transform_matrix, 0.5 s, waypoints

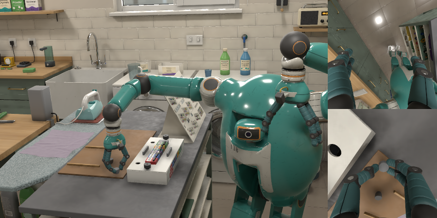R 434 -417 930, 0 1 -100, 96 -29 0, 16, tips 0 -16 145, 12 17 147, -12 17 147. L 409 305 1241, 0 0 -100, 0 -100 0, 126, tips 0 75 145, 12 -74 147, -12 -74 147. Base. Camera 1362 771 1647, -68 -67 -30, -69 72 -5
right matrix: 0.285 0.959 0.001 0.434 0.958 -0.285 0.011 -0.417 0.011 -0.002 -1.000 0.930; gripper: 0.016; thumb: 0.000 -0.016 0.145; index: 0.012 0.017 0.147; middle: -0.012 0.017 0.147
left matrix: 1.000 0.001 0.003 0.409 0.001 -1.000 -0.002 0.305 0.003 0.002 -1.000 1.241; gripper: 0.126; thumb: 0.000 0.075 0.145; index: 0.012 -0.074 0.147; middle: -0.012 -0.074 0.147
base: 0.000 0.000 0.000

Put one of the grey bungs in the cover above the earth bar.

right matrix: 0.181 0.983 0.003 0.353 0.983 -0.181 0.010 -0.435 0.010 0.002 -1.000 0.978; gripper: 0.001; thumb: 0.000 -0.003 0.140; index: 0.012 0.007 0.143; middle: -0.012 0.004 0.142
